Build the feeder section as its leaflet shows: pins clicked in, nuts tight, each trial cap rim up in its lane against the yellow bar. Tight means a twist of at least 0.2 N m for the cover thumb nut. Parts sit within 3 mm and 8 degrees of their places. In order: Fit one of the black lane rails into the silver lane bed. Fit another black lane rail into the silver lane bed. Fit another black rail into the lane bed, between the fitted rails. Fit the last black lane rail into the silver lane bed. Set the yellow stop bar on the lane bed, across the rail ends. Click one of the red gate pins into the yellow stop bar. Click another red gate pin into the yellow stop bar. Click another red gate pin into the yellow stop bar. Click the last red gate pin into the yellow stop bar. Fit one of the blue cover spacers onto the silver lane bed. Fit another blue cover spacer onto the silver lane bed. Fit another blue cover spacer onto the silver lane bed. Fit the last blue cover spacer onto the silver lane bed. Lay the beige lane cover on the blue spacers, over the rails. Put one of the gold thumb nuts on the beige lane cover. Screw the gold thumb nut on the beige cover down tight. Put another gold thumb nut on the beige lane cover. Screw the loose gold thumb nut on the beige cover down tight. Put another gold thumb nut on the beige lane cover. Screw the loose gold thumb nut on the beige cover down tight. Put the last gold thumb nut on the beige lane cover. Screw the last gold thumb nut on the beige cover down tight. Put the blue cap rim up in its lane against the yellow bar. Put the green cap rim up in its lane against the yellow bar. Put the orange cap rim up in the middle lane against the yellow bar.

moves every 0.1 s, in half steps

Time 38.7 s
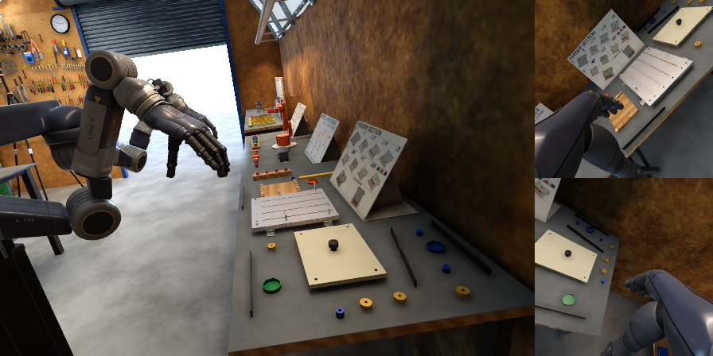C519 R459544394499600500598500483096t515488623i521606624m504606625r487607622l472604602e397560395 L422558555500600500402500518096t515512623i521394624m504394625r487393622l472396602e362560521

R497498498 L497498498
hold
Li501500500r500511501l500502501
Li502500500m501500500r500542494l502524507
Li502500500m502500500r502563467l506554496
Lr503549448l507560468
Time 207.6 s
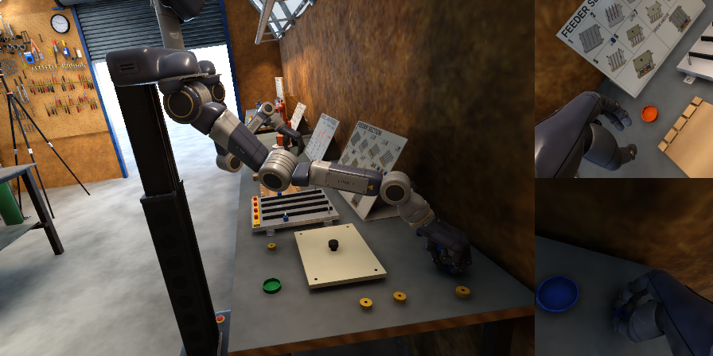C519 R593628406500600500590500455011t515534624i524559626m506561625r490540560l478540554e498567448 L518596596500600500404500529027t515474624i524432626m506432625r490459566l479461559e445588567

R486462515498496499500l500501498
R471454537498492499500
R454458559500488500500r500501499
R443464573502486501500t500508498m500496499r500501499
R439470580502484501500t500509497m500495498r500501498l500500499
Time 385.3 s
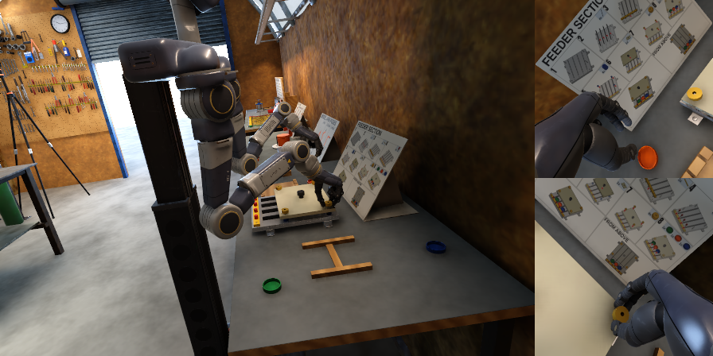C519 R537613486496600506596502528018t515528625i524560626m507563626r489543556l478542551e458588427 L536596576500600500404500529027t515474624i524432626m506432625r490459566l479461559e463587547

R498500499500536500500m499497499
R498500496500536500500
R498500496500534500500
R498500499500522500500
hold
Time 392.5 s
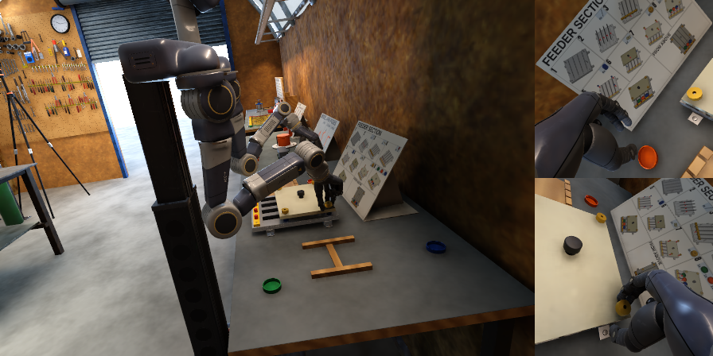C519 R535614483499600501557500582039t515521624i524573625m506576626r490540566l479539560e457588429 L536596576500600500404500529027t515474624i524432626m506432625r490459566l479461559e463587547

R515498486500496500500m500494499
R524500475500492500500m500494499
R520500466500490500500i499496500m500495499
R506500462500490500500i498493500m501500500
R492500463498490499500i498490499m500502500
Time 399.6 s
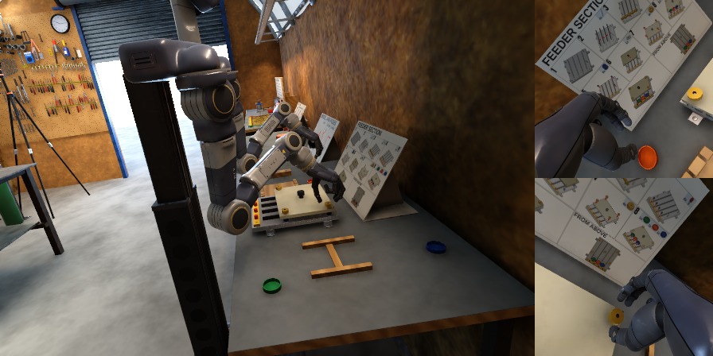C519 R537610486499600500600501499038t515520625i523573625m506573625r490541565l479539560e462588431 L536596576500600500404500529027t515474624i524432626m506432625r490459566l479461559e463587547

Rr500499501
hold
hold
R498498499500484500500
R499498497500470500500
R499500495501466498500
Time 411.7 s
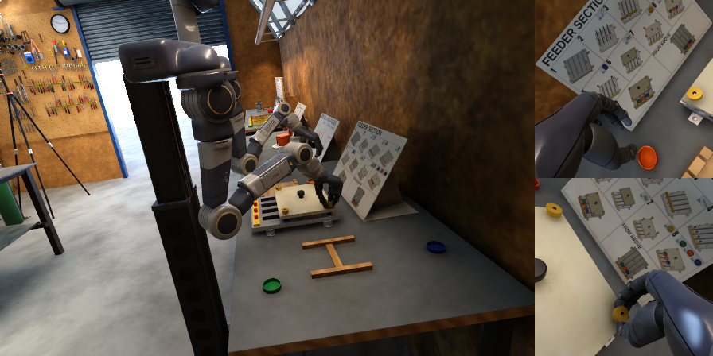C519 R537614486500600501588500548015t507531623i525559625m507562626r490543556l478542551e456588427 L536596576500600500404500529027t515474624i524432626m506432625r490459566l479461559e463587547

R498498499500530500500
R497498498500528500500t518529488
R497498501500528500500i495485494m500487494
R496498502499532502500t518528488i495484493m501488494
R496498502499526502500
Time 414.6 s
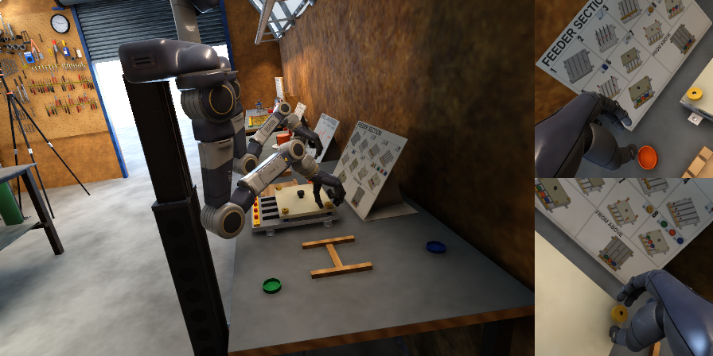C519 R537614485499600500598501520038t515520624i524573625m506573626r490541565l478540559e458588427 L536596576500600500404500529027t515474624i524432626m506432625r490459566l479461559e463587547

R496498502500480500500
R496498502500470500500
R498498499500466500500
R499498497501466498500
R497500498503466499500
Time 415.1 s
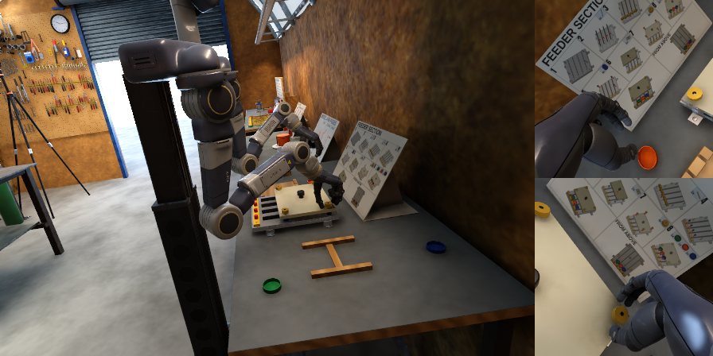C519 R537614486499600500589500545037t515521624i524572625m506573626r490541566l479539559e457588427 L536596576500600500404500529027t515474624i524432626m506432625r490459566l479461559e463587547

R498500496502466501500
R498500499500466500500
R498498499500466500500
R498498499500466500500
R499500497501468498500
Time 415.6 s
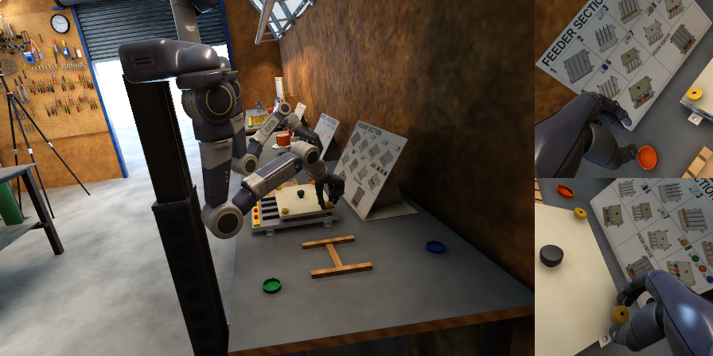C519 R537614486499600500570500571037t515521624i524572625m506573626r490541566l479539559e458588429 L536596576500600500404500529027t515474624i524432626m506432625r490459566l479461559e463587547

R498500499500466500500
R499500497500466500500
R499498497500466500500
R497498498500472500500
hold
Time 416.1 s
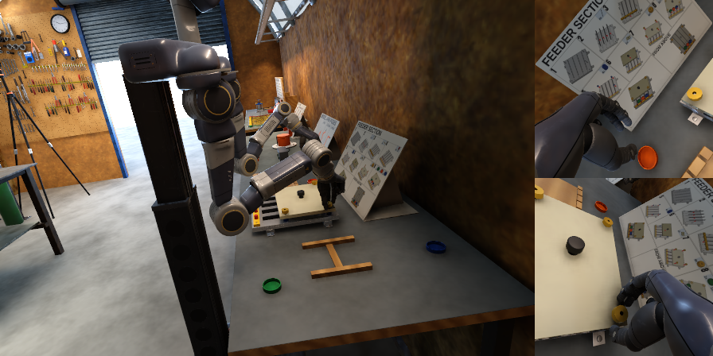C519 R537614486499600500545500589037t515521624i524572625m506573626r490541566l479539559e462588432 L536596576500600500404500529027t515474624i524432626m506432625r490459566l479461559e463587547

R498500499
hold
Rt500505500i500495500m500494500
hold
Ri500495500m500494500
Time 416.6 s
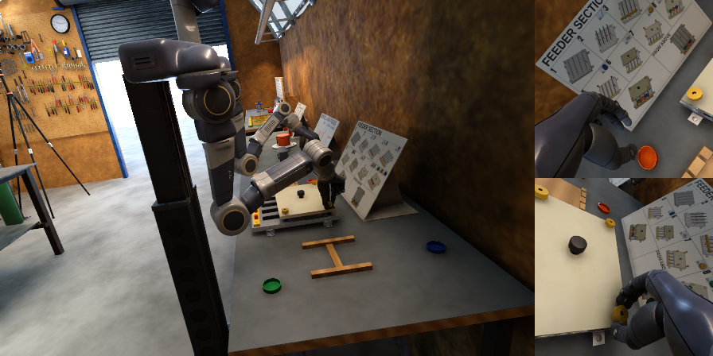C519 R537614486499600500544500590028t515525624i524568625m506568626r490541566l479539559e462588432 L536596576500600500404500529027t515474624i524432626m506432625r490459566l479461559e463587547

Rt500504500i500495500m500494499
Rt500504500i500495500m500494500
Rt500504500i500495500m500495500
Rt500499500i500495500m500500499
Rt500504499i499498499m500497498
Rt502516495i498493497m500491496r500500498l500500499
Rt502523492i498490496m499488495r500500497l500500497
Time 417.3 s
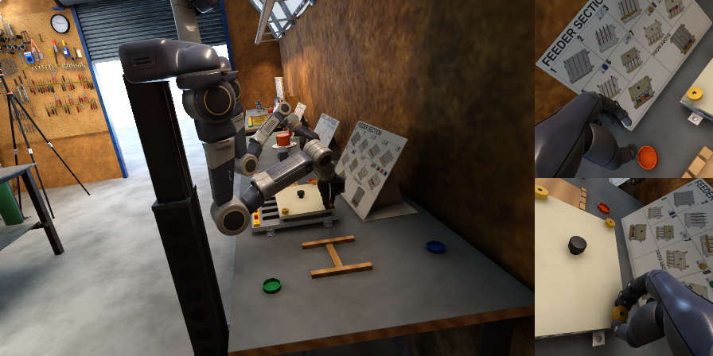C519 R537614486499600500544500590019t515529624i524562625m507562625r490541565l479539559e462588432 L536596576500600500404500529027t515474624i524432626m506432625r490459566l479461559e463587547

Rt502522493m499489496l501500497
Rr500500497
R498498499500504500500r500500497l501501498
R498498499500516500500t502520493l500500498
R498498499500524500500r500500497l500500498
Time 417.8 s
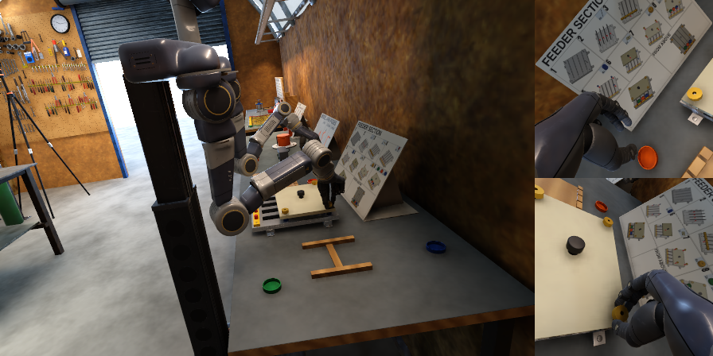C519 R537614486499600500549500587017t515530624i524561625m506562625r490541561l479540555e461588432 L536596576500600500404500529027t515474624i524432626m506432625r490459566l479461559e463587547

R498498499500528500500l500500498
R498498499501528498500t504521493i498489497m500489496r500501497l500501498
R498498499501528498500t505524491i497488496m500487495l500501498
R499498497500530500500t507527489i497487495m500486493
R501498498500532500500t508528489i497487495m499485493r499501499l500501499
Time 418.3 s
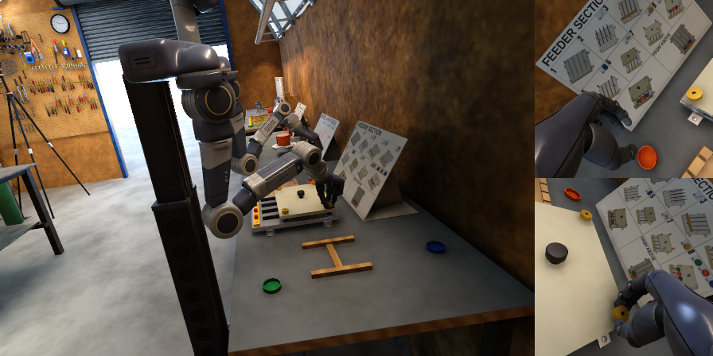C519 R537614486499600501570500571016t511531623i524560625m507562625r490541557l479541552e457588429 L536596576500600500404500529027t515474624i524432626m506432625r490459566l479461559e463587547

R501498498500534500500t510528489
R499498497500534500500r500501499l500501499
R499498497500534500500
R498498499500532500500t513528488i496486494r500501499
R498498499498530499500
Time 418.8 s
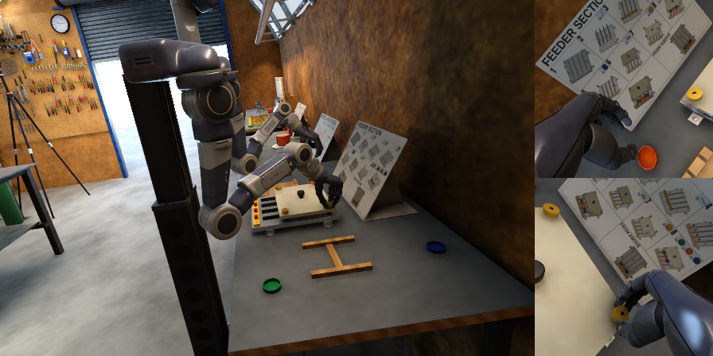C519 R537614486499600501588500547014t508531623i524560625m506561625r490542556l478542551e456588427 L536596576500600500404500529027t515474624i524432626m506432625r490459566l479461559e463587547

R498498499500528500500t515528489i497487495
R497498501500528500500
R496498502499530502500t516528489i497485494m500488494
R496498502499526502500
R496498502500514500500t518528489i496484494m500489495
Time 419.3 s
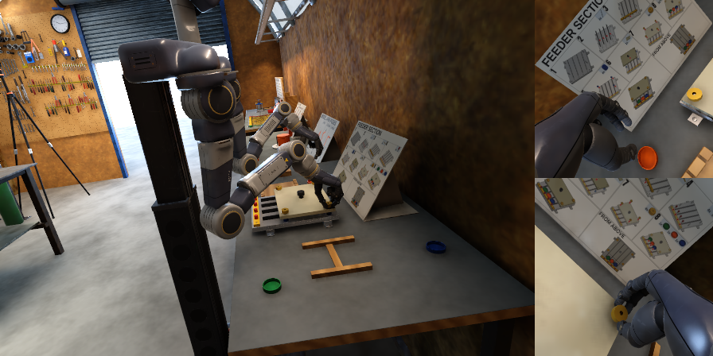C519 R537614485499600500597501522012t507532623i525561625m505559624r490543556l478542551e458588427 L536596576500600500404500529027t515474624i524432626m506432625r490459566l479461559e463587547

hold
R496498502500502500500t520528488
hold
Rt521528488i496483493
Rt513516495i497490496m500494497
Rt501502500i500499500m500499500
Rt500499500i500501500m500501500
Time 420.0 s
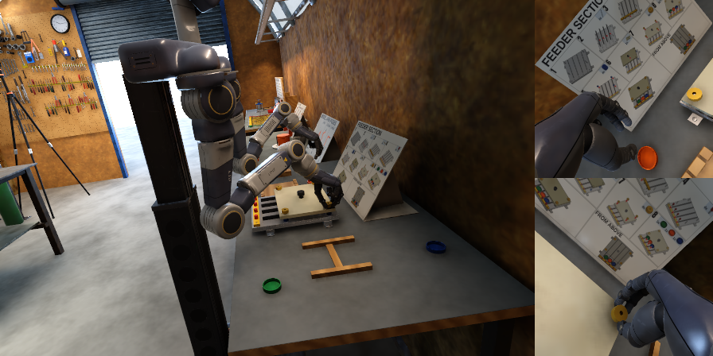C519 R537614485500600501598500520014t506532623i525561625m505559625r490543556l478542551e458588427 L536596576500600500404500529027t515474624i524432626m506432625r490459566l479461559e463587547

Rt501498500i500503500m500502500
Rt502497500i500504500m500503500
Rt504493500i500507500m500508500r500499502l500499501
Rt507489501i499509500m501513500r500499504l500498504
Rt507491501l501498506
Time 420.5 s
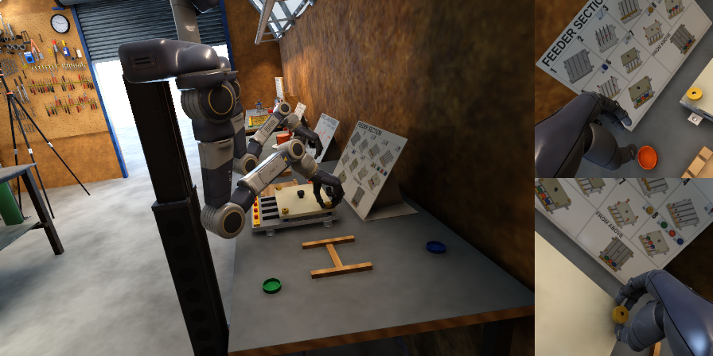C519 R537614486500600501598500520031t510524623i525569625m505569625r490542558l478541552e458588428 L536596576500600500404500529027t515474624i524432626m506432625r490459566l479461559e463587547

Rt505496501m501505500r500499506l500500504
Rr500500504l500500502
Rt501501500r500501503l500500502
Rr500500502
hold
Rl501500501
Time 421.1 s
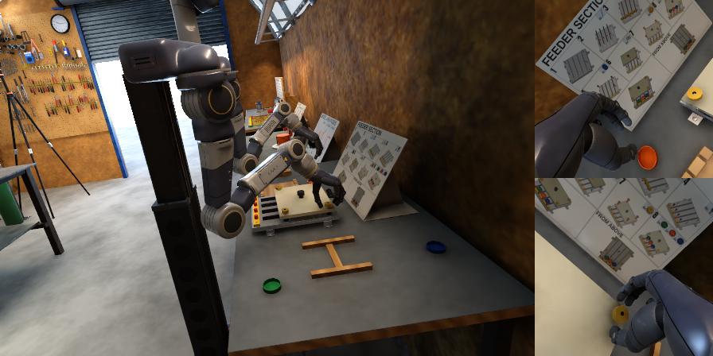C519 R537614486500600500598500520039t514520624i524573625m506574625r490541565l479540558e458588428 L536596576500600500404500529027t515474624i524432626m506432625r490459566l479461559e463587547

Rr500499501
R498498499t501502500i499499500r500499502l501499502
R498494499t501508499i499496499m500497499r500499500l500499500
R498484499t501502500i500499500m500499500r500500501l500500501
R497466498t500498501i500501501m500500501
R498452499i500502501
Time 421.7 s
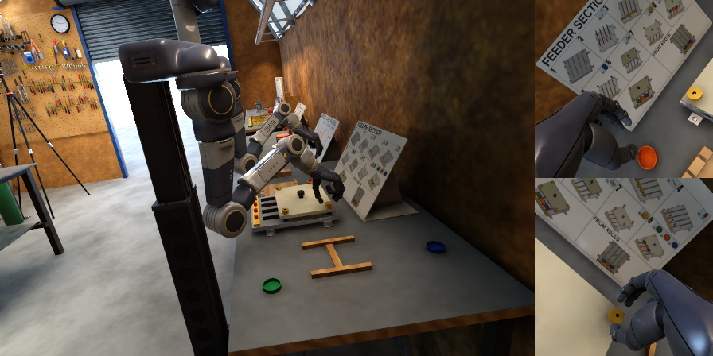C519 R537609486500600500598500520036t515522624i524572626m506573625r490540566l479539560e459588429 L536596576500600500404500529027t515474624i524432626m506432625r490459566l479461559e463587547

R498450499i500501500
R498458499
R499470497
R499482497
hold
